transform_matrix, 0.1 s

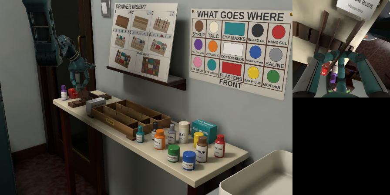R 288 352 910, 0 0 -100, -99 -14 0, 0, tips 0 -12 153, 6 3 151, -6 3 151. Base. Camera -54 -1131 1335, 41 86 -31, 90 -44 -1
matrix: 0.141 -0.990 0.003 0.288 -0.990 -0.141 -0.003 0.352 0.004 -0.002 -1.000 0.910; gripper: 0.000; thumb: 0.000 -0.012 0.153; index: 0.006 0.003 0.151; middle: -0.006 0.003 0.151
base: 0.000 0.000 0.000

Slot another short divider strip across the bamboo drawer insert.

matrix: -0.023 -1.000 0.002 0.299 -1.000 0.023 -0.012 0.327 0.012 -0.002 -1.000 0.927; gripper: 0.018; thumb: 0.000 0.012 0.138; index: -0.017 -0.011 0.133; middle: 0.017 -0.010 0.132
